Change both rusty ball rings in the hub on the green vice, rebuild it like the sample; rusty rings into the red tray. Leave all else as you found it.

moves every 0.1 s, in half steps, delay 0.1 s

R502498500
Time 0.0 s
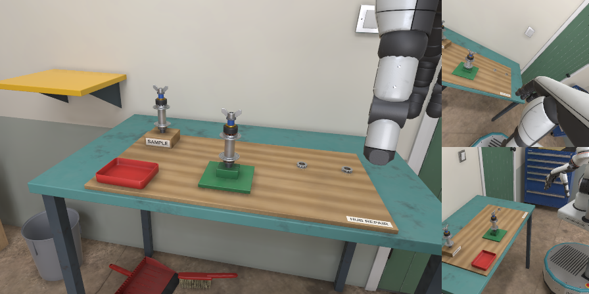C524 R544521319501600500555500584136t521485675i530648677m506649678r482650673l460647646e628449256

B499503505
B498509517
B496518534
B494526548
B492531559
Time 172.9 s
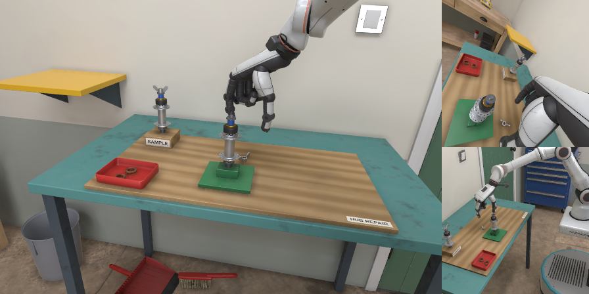C524 R521566435500600499424501565057t521511677i522616678m509562606r486558594l469555585e569466322

R519596526502486501500t500510499i500488483
R511594514502494501500t500509494i502489481
R505572502t500509488i502490488
R503548499502500501500t501508484i502490496
R503522499t500504491i501494500
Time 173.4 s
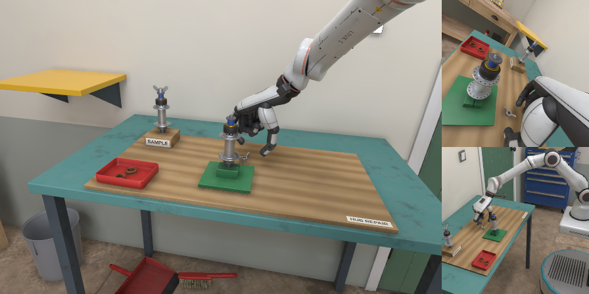C524 R524587439500600500419500559030t522527665i524596656m509562606r486558594l469555585e569476333

Rt501507490i500495500
Rt502511494i500496500
Rt502510495
Rt501507499
hold
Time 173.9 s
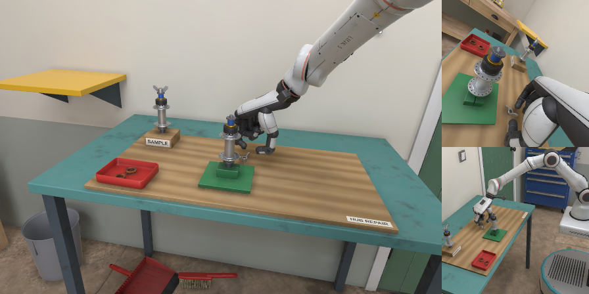C524 R524589439500600500419500559015t524540655i525590657m509561606r486558594l469555585e569476333

Rt500502500
R501498498t500502500
Rt500499499i500498499m500500499r500500499l501500499
Rt500500499i500500499m500501500r500499500l501500500
R501498498t500501500
R494506499
R487514501
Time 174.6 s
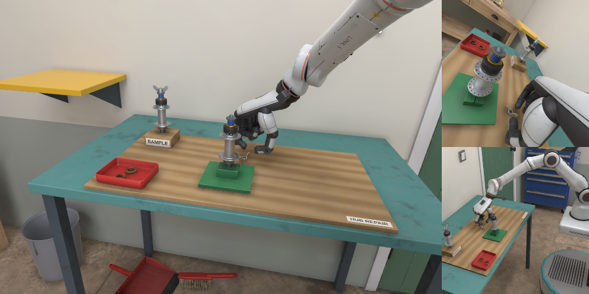C524 R524589439500600500419500559013t524542655i525590656m509562605r486557594l470555585e569476333

R483524504
R483528504
R488528502
R496518500
R501510498
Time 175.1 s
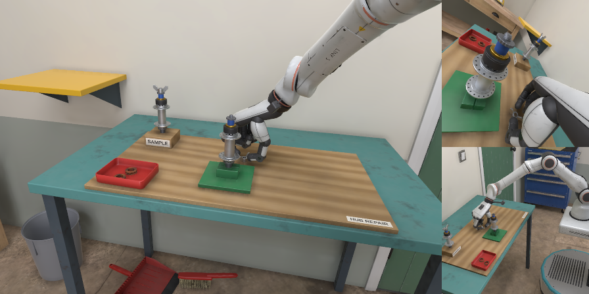C524 R520596440500600500419500559012t524543655i525590656m509562605r486557594l470555585e567480336

hold
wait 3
R501498498t500502500i500498501
Rt500505500i500496501
R501500498i501495500
Ri501494500
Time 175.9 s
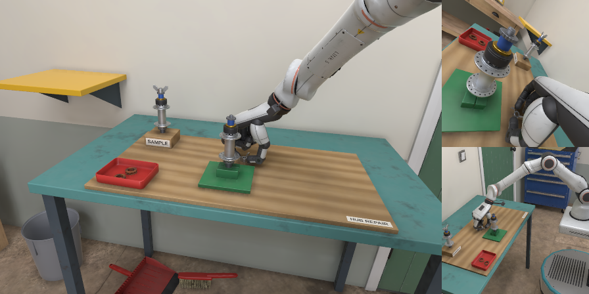C524 R520597440500600500419500559009t524545655i525589657m509562605r486557594l470555585e567481337

Rt500502500i501494500
Rt500502500i500495500
Rt500503500i500494500
Rt500500499i500498499
Rt501503498i501496497m500500497r500501497l500501497
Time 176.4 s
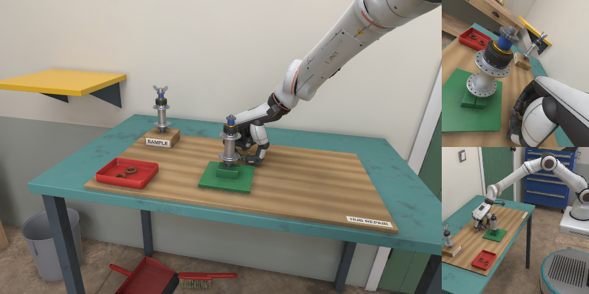C524 R520597440500600500419500559002t524549655i525582658m509562605r486557594l470555585e567481337

Rt501506496i501494495m500499495r500500496l501500496
Rr500500496l501501496
Rt500508497i501493497m500500495r500500496l501501496
Rt500506498i501494498m500500495r500500496l501501496
Rm500500496r500501496l500500497
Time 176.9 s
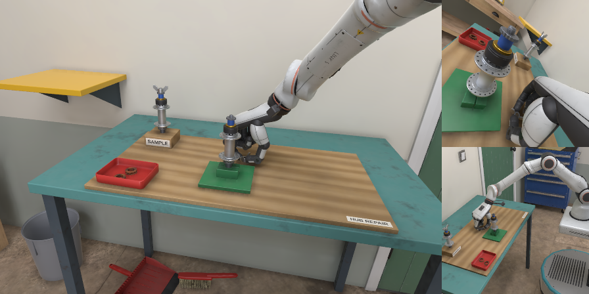C524 R520598440500600500419500559002t524549654i526581657m509562599r486557588l471557579e567481337

R501494498m500500496r499501496l500500497
R501478498m500500496r499501496l500501497
R502458496m500500496r499501496l500501497
R502430496m500501496l500501497
R501410494500502500500r500502498l500501498
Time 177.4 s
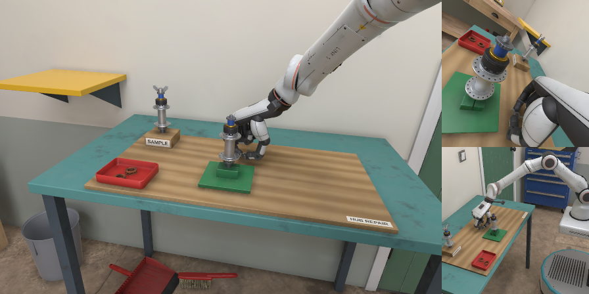C524 R520592440500600500419500559002t524548655i526581657m509562592r486558582l469558574e567477334

R499396493t501507497i501493496m500502498
R497392488500504500500i501493497r500502499l500501499
R494390480498508499500t501508497i502492496r499502499
R489394471498512499500t501509496i502491495
R482410455498520499500t501510496i502490495
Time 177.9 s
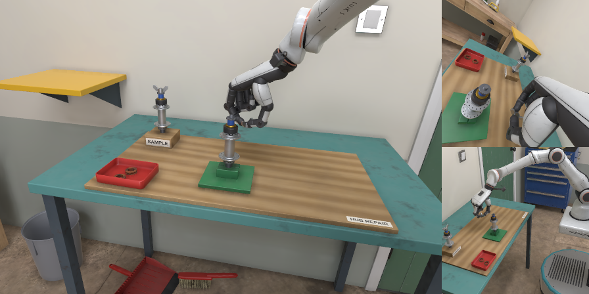C524 R519567438500600501422499562003t524548655i526581657m509564589r486560580l469559572e568469325

R474428440498526499500t502511495i502489494
R466440428500532500500t502513494i502488493
R464448423500536500500
R469474432500530500500
R475502448498522499500
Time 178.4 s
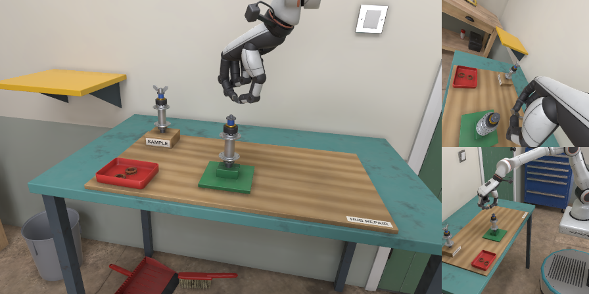C524 R510546420499600501443499582003t524548655i526581657m509564589r485561580l469559572e568454300

R488526468498512499500
R495530487498506499500
R500520496
Rt501509496i502491495m500500499r500501499
R502498496t500506498i501494497
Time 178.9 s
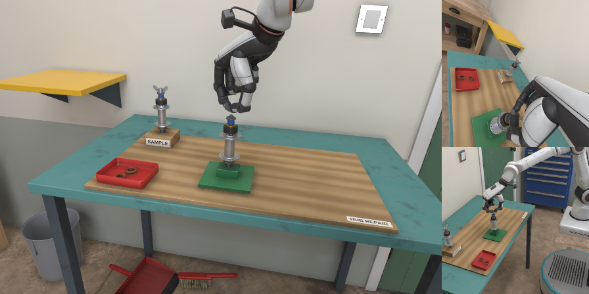C524 R507552415500600500451500587003t525548655i526581657m509564589r485561580l469559572e567454298

R502498496
hold
hold
hold
R499502497
R496506498
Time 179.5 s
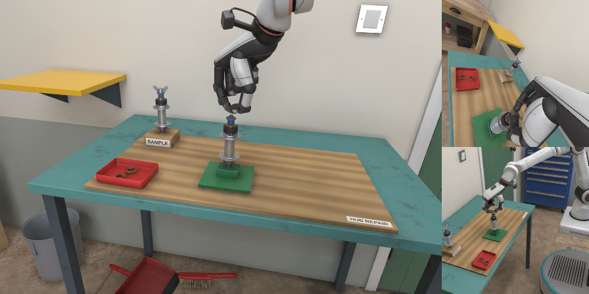C524 R507552415500600500451500587003t524548655i526581657m510564588r486561579l469559572e567454298

R498510499
R501508498
hold
R503500497t501507497i501493496
Ri501492496
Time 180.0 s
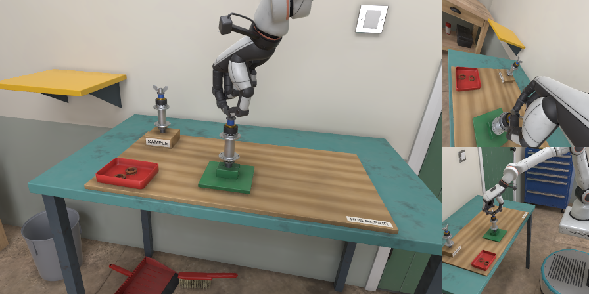C524 R507554415500600500451500587002t524549655i526581657m510564588r486561579l469559572e566454299

Rt501508497i502491496
R503500497500502500500t501510496i502489495
R503500497500514500500t501511495i502488494
R503502497500530500500t501513494i502487493
R505500498500536500500
R505500498500536500500
R505500498500534500500t503512494
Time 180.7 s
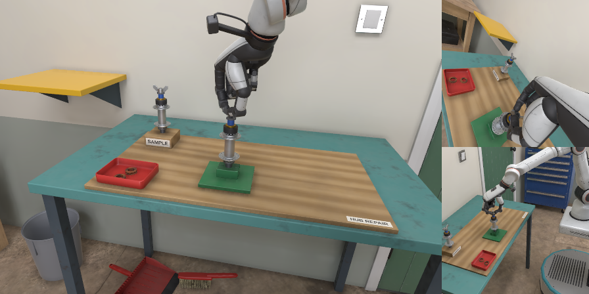C524 R506554415500600500470500595002t523549655i526581657m510564588r486561579l469559572e565454297

R505500498500528500500
R505496498501516498500
R505494498501506498500
R503492497
hold
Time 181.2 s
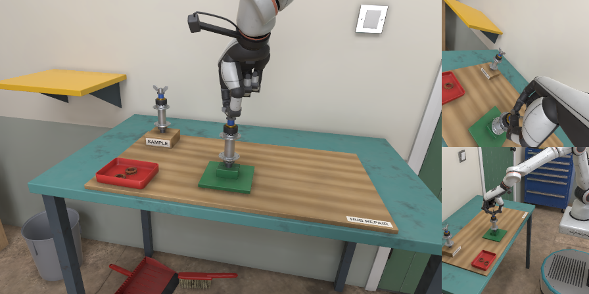C524 R507554415500600500486500599002t525550655i526581657m510564588r486561579l469559572e564454297

hold
R505496498t500506498i501493497
Rt499500500i500499500
R505498498t500499500i500501500
Rt500498500i500502500
Rt500497500i500503500
Rt500496500i500503500
R502494494500496500500t500492500i499509499m500498506r500498505l501498505
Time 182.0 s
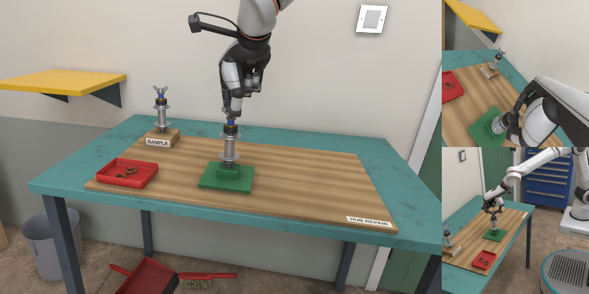C524 R507554415500600500486500599005t525547655i525584658m510564588r486561579l469559572e564454297

R503492493500492500500t499488501i498513499m500497510
R506490492502490501500t497485505i497516501m499499512r500497509l501497508
R506490492502488501500t495485513i497516512m499500509r500499506l500499505
R506490492500488500500t498486518i498512519m500501506r500501505l500500504
R506492492500490500500t501489515i500507515r500500503l501500502
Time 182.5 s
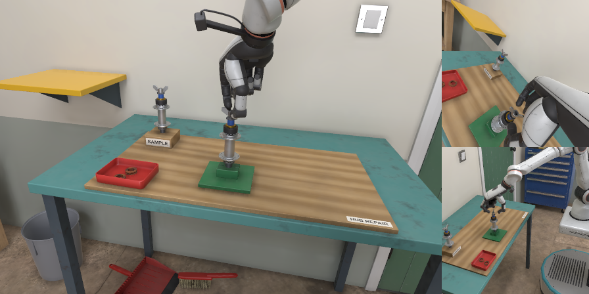C524 R508552414500600501479499598032t522530662i522603662m509562602r486558588l469556580e565453295

R506492492499490502500t502495507i500506507m500500502r500500503l501500502
R506492492499488502500t500499502i500504503r500499502l501500502
R505492493500488500500t499499500r500499502l501500502
R506492492500490500500t499498500
R506492492500490500500r500499501l500499501
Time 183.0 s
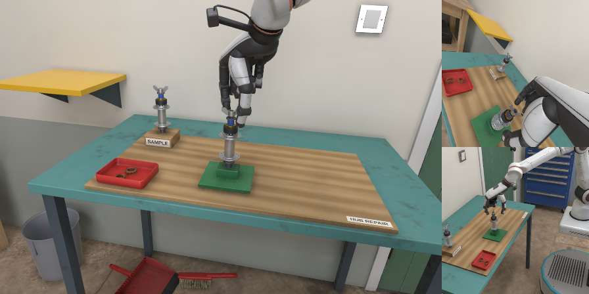C524 R509551412500600501467500595048t521519676i521615678m509562605r486558593l470556584e567452293

R508492492500488500500
R506492492500488500500
R506492492499490502500
R506492492499490502500
R506490492500488500500
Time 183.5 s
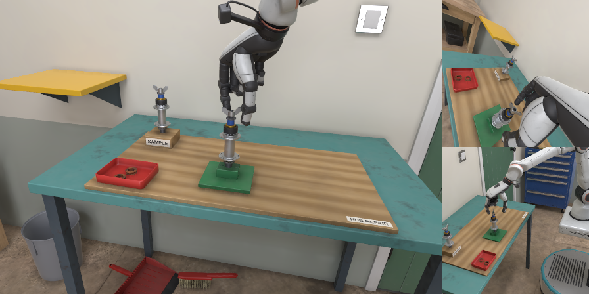C524 R510549410500600500458500591049t521518676i521615678m509562605r486557594l469555585e569451292

R506490492500488500500
R508492492500490500500
R519496495
R531498498
R534498491
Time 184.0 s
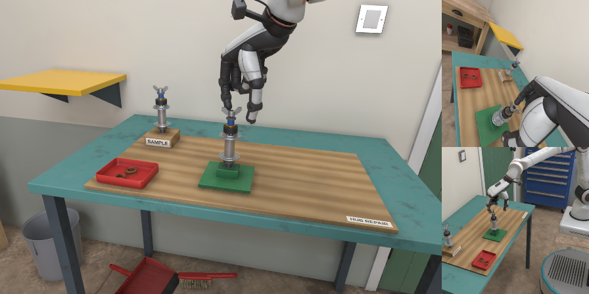C524 R512548409500600501450499587049t521518676i521615678m509562605r486557594l469555585e570451291

R530498480
R520498469
R510500463
R494500463i500496499
R481498468i501495499
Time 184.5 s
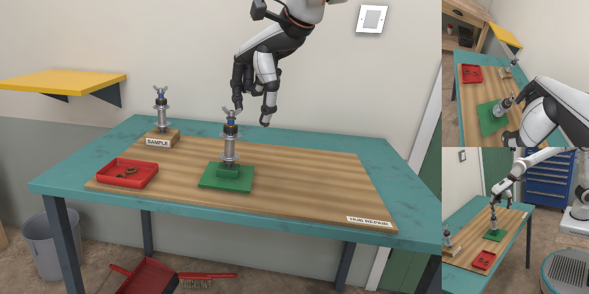C524 R518548403500600501451499587051t521518676i521618678m509562605r486557594l469555585e574449283

R472498479i501495499
R465498489
R465500505
R469500515i501501501
R482500512i501503501
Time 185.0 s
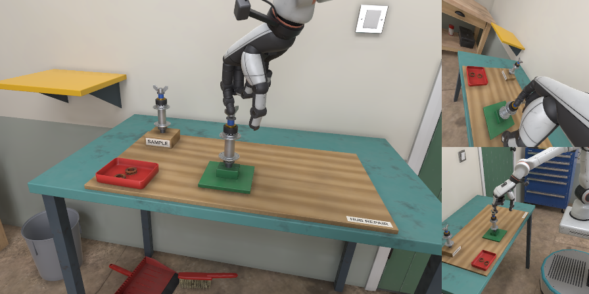C524 R511548400500600501451499587047t521518676i521610677m509562605r486557594l469555585e572450285

Ri501505501
Ri500505501
Ri500506500
hold
Ri500506500
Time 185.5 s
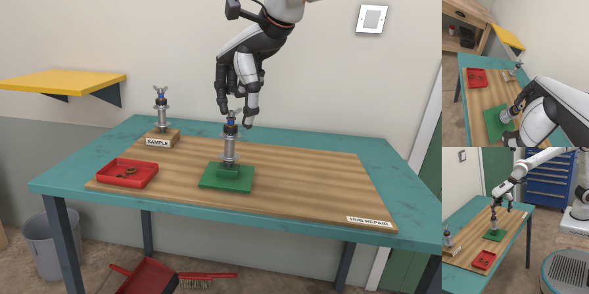C524 R509548401500600501451500587048t521518676i522613678m509562605r486557594l469555585e571450286

R501498507
R499498522
R503498532i499505500
R514498532
R526498525
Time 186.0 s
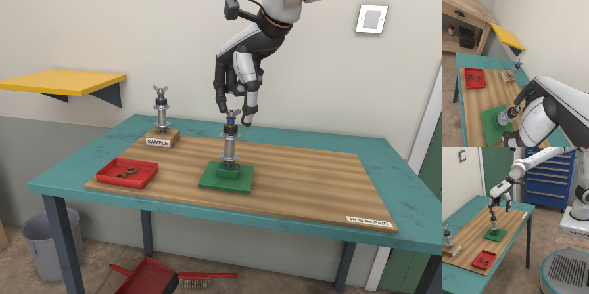C524 R509548406500600500450500587050t521518676i522616678m509562605r486557594l469555585e570451290

R536496513
R537496501i498501500
R537498486500500500500
R529500473i499497500
R517500466i499495500
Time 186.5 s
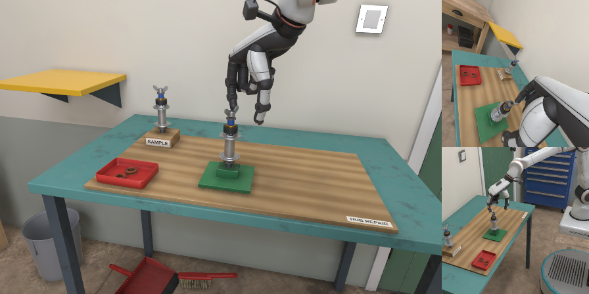C524 R516548408500600500450500587053t521518676i521621678m509562605r486557594l469555585e572450289

R502500461i500493500
R487498464i501492500
R477498473i502492500
R468498484i502493500
R464498497
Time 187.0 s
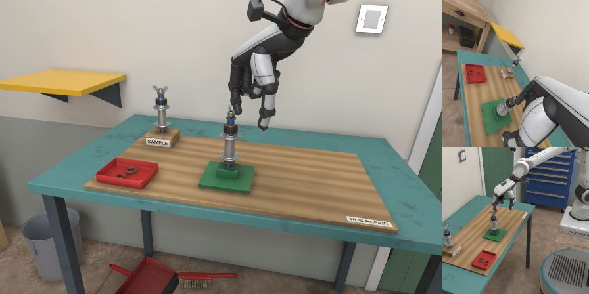C524 R516548400500600501451499587050t521518676i520616678m509562605r486557594l469555585e574449283

R467500512i502499500
R475500522i501502500
R487500529i501504500
R501498533i501506500
R514498532i500508500
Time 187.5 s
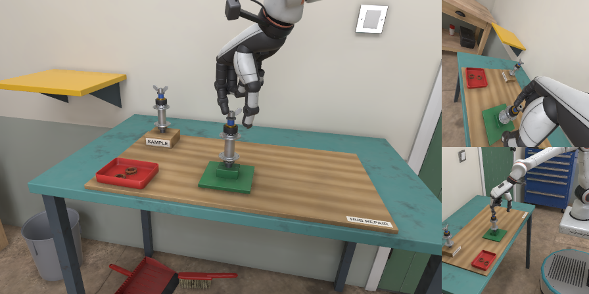C524 R509548404500600500450500587046t521518676i522608678m509562605r486557594l469555585e570450288

R526498525i499508500
R536498513i498507500
R539496500
R537498486
R529498473i498498500
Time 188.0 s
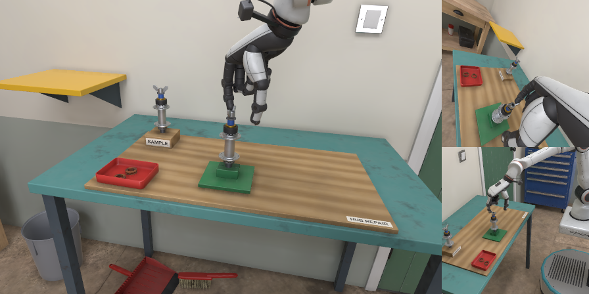C524 R516548408500600500450500587052t521518676i522621678m509562605r486557594l469555585e572450289

R517498466i499495500
R503498462i499493500
R487500464i501492500
R474500474i501491500
R467498486i502493501
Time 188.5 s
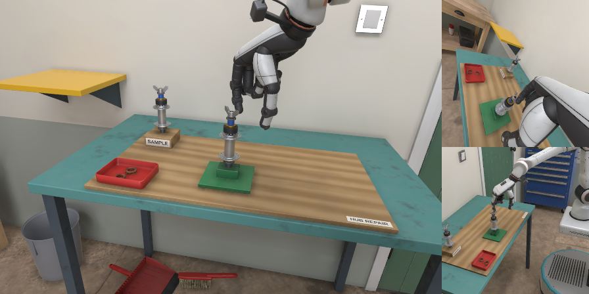C524 R517548400500600501451499587051t521518676i519617678m509562605r486557594l469555585e573449283

R464498497
R467498510i502499501
R475500522i502502500
R486500531i501504500
R500500535i501506500
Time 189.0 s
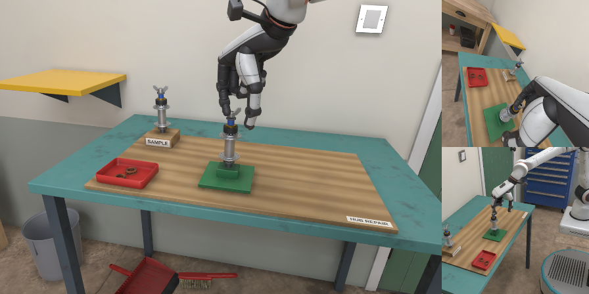C524 R509548402500600500451500587046t521518676i522609678m509562605r486557594l469555585e571450286

R517498531i500508500
R523496523i499508500
R515496511i498507500
hold
hold
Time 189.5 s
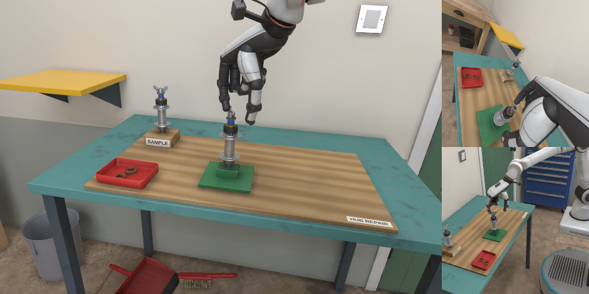C524 R511548409500600500450500587050t521518676i522617678m509562605r486557594l469555585e570451292

Ri498500499
hold
R504498500i498499500
R515498500
R530498500i499498500
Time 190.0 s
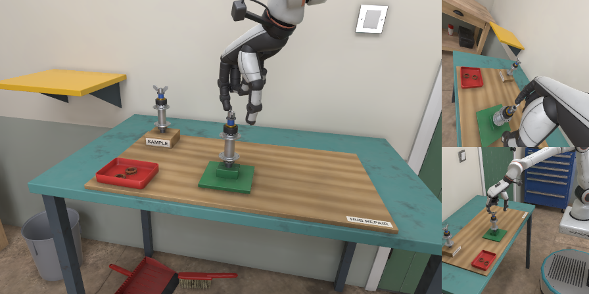C524 R511548409500600500450500587051t521518676i521617678m509562605r486557594l469555585e570451291

R537498490
R531498479i500497500
R521498468i500496500
R510500463i500495500
R494500463i501494500
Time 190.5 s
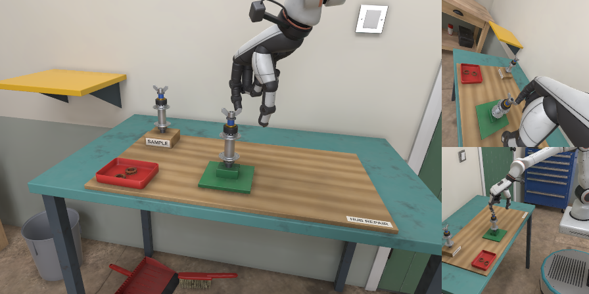C524 R518548406500600500450499587052t521518676i520619678m509562605r486557594l469555585e573450287

R481498468i501493500
R470498478i502494500
R465498489
R465500505i502499500
R470498518
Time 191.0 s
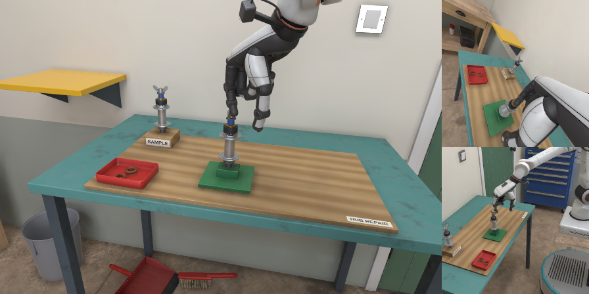C524 R512549399500600500451500587047t521518676i521610678m509562605r486557594l469555585e572449284

R483500530i501503501
R494498534i501505501
R508498532i500507501
R522498529i499508500
R533498519i499507500
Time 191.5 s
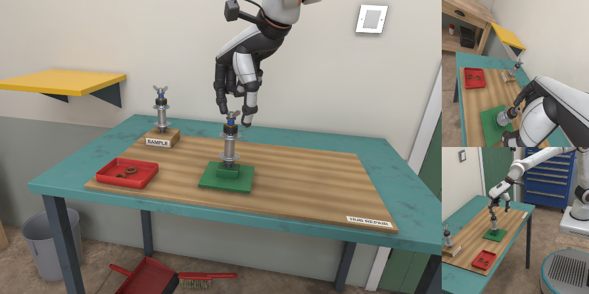C524 R509549407500600500450501587048t521518676i523611679m509562605r486557594l469555585e570451291

R539498506i498506500
R539498491
R533498479
R523498468i499497499
R510500463i499494499
